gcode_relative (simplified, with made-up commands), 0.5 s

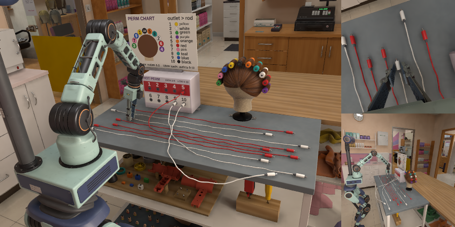R 570 170 24, 0 26 -96, 100 -1 -1, 22. Base. Camera -585 -711 702, 79 43 -43, 45 -89 -8

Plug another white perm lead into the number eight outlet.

G91 G1 X-0.1 Y0.0 Z-1.0 A0.3 B0.0 C0.4 S11.6
